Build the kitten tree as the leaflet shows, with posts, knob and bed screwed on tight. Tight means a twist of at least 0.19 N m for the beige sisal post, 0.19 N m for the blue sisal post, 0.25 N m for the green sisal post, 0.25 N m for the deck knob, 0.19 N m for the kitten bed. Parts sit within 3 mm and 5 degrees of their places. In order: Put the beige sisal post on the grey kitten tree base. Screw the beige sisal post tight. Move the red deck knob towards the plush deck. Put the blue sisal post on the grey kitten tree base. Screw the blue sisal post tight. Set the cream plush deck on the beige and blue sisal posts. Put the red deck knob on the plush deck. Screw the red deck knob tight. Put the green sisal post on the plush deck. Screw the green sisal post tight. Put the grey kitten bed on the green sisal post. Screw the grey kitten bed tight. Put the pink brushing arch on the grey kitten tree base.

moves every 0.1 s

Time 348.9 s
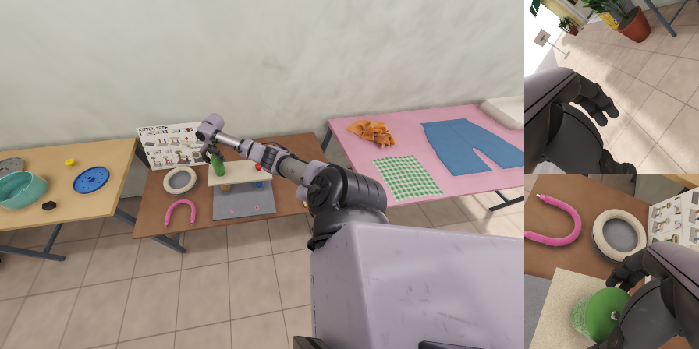C556 R438676393534593490407535508070t515504624i524589626m505589625r489540566l473538559e509621349 L412679144483597482598515486054t516488624i524419626m505419625r489460566l473463559e523650145 E416556

R501500496500442500500
R501500496500441500500
R501500497500440500500
R502500497500440500500
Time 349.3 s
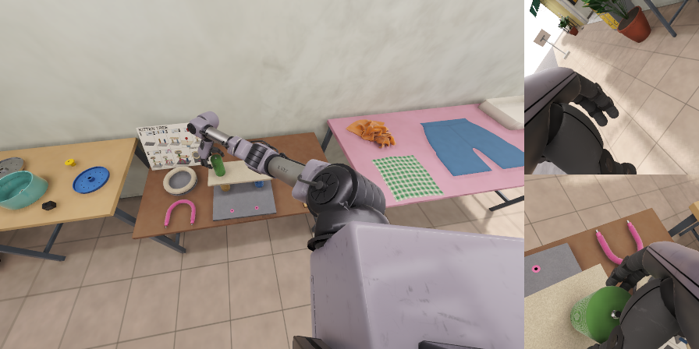C556 R439677393529594519433534434070t515504624i524589626m505589625r489540566l473538559e495615346 L412679144483597482598515486054t516488624i524419626m505419625r489460566l473463559e523650145 E416556

R503499497500441499500
R504499498500442499500
R504500499500442499500
R505500500501443499500
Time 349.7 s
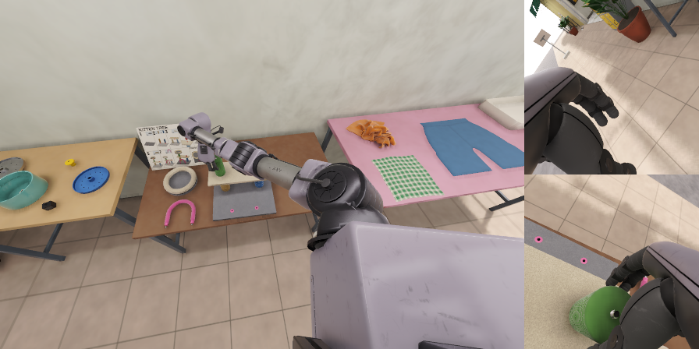C556 R439677393503594534508534406070t515504624i524589626m505589625r489540566l473538559e485611342 L412679144483597482598515486054t516488624i524419626m505419625r489460566l473463559e523650145 E416556

R504500500501453499500
R503501501500465499500
R501500501500482500500
R501499500500494500500
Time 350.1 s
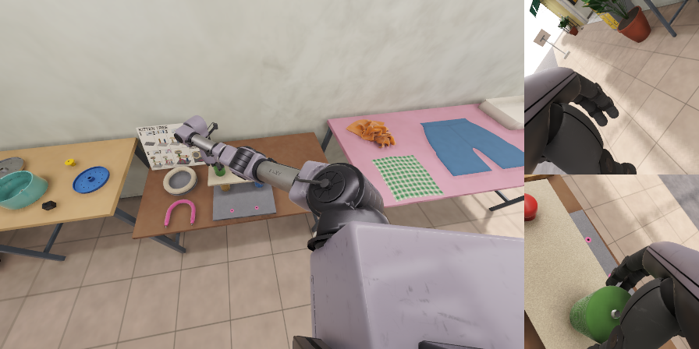C556 R439677393486594531554534423070t515504624i524589626m505589625r489540566l473538559e485615339 L412679144483597482598515486054t516488624i524419626m505419625r489460566l473463559e523650145 E416556

R501500500
hold
hold
hold
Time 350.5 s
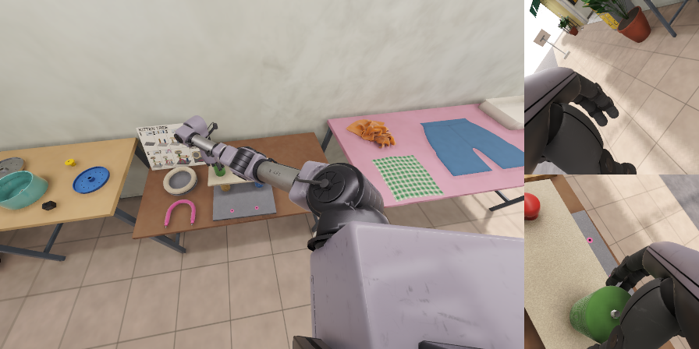C556 R439676393486594531555534424070t515504624i524589626m505589625r489540566l473538559e485615339 L412679144483597482598515486054t516488624i524419626m505419625r489460566l473463559e523650145 E416556

hold
R501501500
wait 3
Rt500502500m500498500
R500500500500501500500t500505500i500497500m500495500
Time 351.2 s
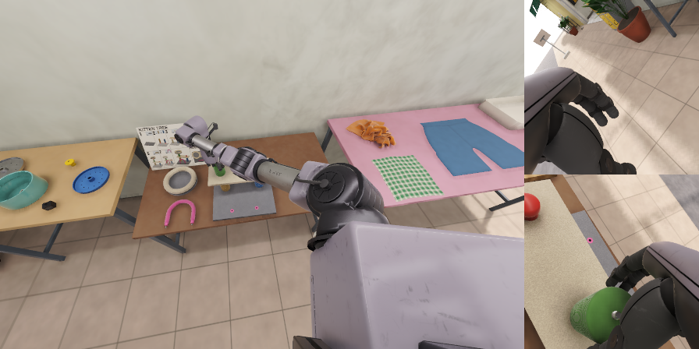C556 R439677393486594531555534424069t515505624i524589626m505589625r489540566l473538559e486615339 L412679144483597482598515486054t516488624i524419626m505419625r489460566l473463559e523650145 E416556

Rm500495500
R500500500500501500500t500505500i500497500m500495500
Rt500499500i500497500m500495500
R500500500500501500500i500497500m500495500
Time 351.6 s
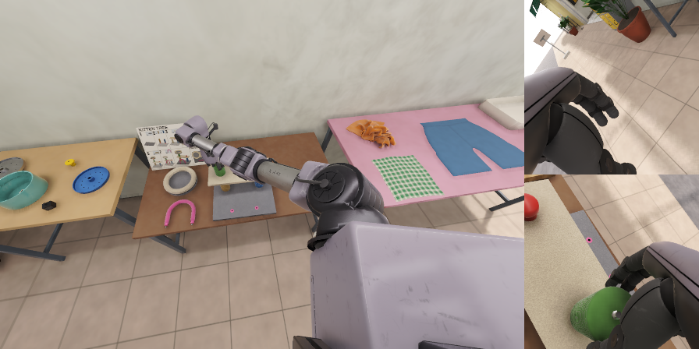C556 R439677393486594532554534423061t515508624i524586626m505583625r489540566l473538559e486615339 L412679144483597482598515486054t516488624i524419626m505419625r489460566l473463559e523650145 E416556

Ri500497500m500499500
R500500500500502500500i500496500m500501500
R500500500501503500500i500496500
R499500500500505500500i500496500
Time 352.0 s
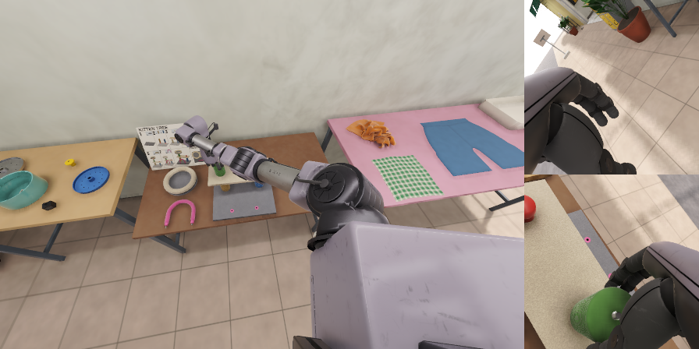C556 R440677393487594532552534422060t515507624i524582626m505583626r489540566l473538559e486615339 L412679144483597482598515486054t516488624i524419626m505419625r489460566l473463559e523650145 E416556

R499500499500510500500t500501500i500500499m500499500
R498499500500517500500t501516499i500493499m500492498r500500499l500500499
R498500500500529500500t502531496i499486498m500485497r500500497l500500497
R497500500500540500500t503541491i498480497m500480495
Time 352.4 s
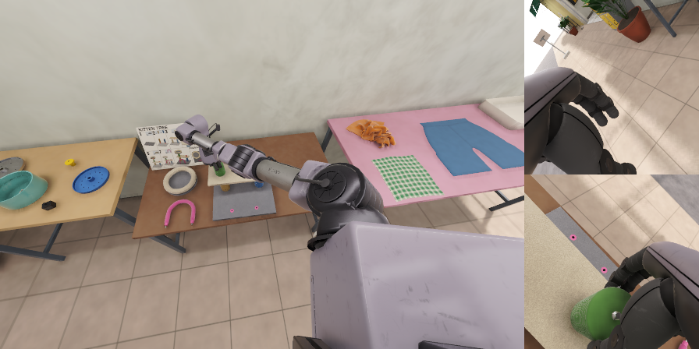C556 R439677393496594534529534411055t515510624i523580625m505581625r489540565l473538558e484612340 L412679144483597482598515486054t516488624i524419626m505419625r489460566l473463559e523650145 E416556

R496500500501548500500t503538491r500500497l500500498
R496500501501552500500t504540490i498478496m500478494r500500497l500500498
R496500502501555500500l500500498
R496500502501555500500r500500497l500500498
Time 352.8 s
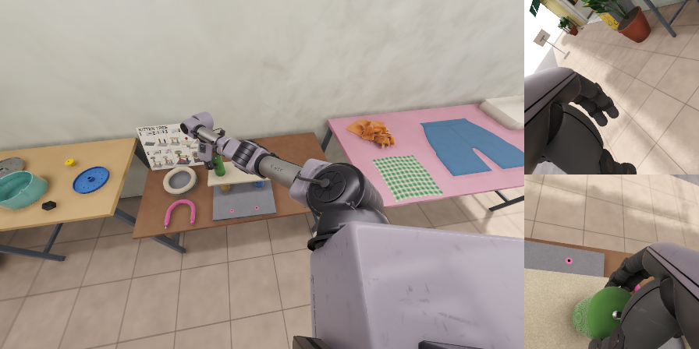C556 R439677392522594527460533415053t514512624i523580625m505581625r489540561l473538555e488612344 L412679144483597483598515486054t516488624i524419626m505419625r489460566l473463559e523649145 E416556

R497500503502554500500
R498500504502555500500t505539490r500501497l500501498
R498500504502555499500
R499500504501555499500
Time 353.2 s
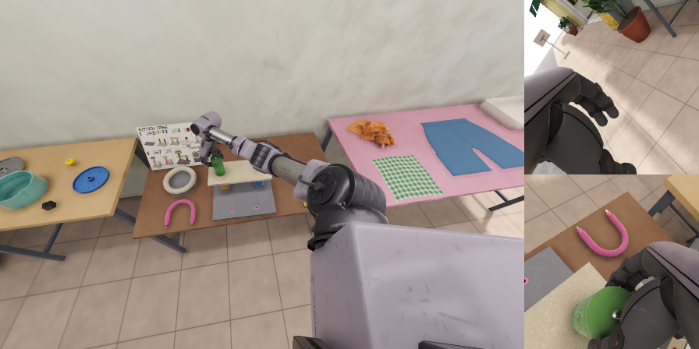C556 R438677393534594503411534470053t515512624i523580625m505581625r488541557l473539553e503618349 L412679144483597483598515486054t516488624i524419626m505419625r489460566l473463559e523649145 E416556

R500500504501555499500i498477495r500501499l500501498
R501500504501554498500
R502500504500555498500
R503500504500556498500
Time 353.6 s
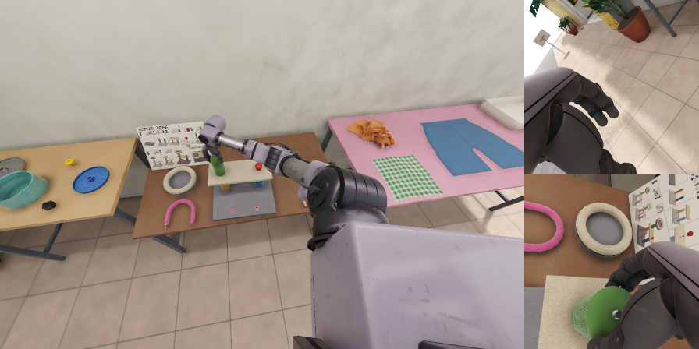C556 R438677393525594477417533545053t515512624i523580625m505581625r488542557l472540551e515623350 L412679144483597482598515486054t516488624i524419626m505419625r489460566l473463559e523649145 E416556

R503500503500554498500
R504500502499556498500
R504500501498554498500
R504500501498554498500
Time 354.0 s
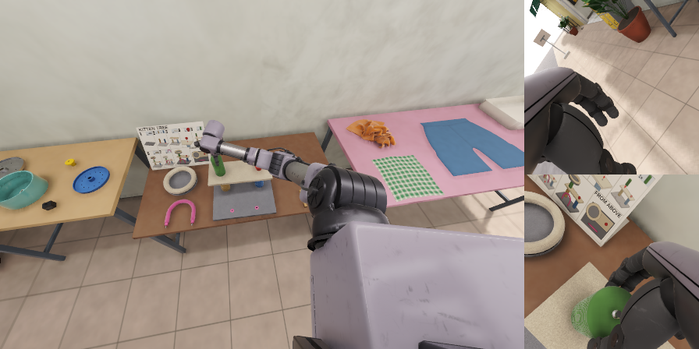C556 R439677394501594466474533591053t515512624i523580625m505581625r488542557l472540551e517627347 L412679144483597482598515486054t516488624i524419626m505419625r489460566l473463559e523650145 E416556

R504500500498556498500
R504500499498553499500
R504500499498546499500
R503500499498536500500
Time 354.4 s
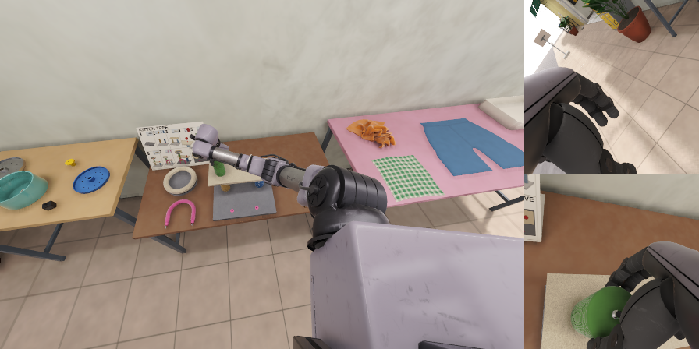C556 R439677394477594475545533583053t516512624i523580625m505581625r488542557l472540551e510629341 L412679144483597482598515486054t516488624i524419626m505419625r489460566l473463559e523650145 E416556

R502499499498527500500
R502499499498521500500
R502499499498516500500
R502499499498511501500
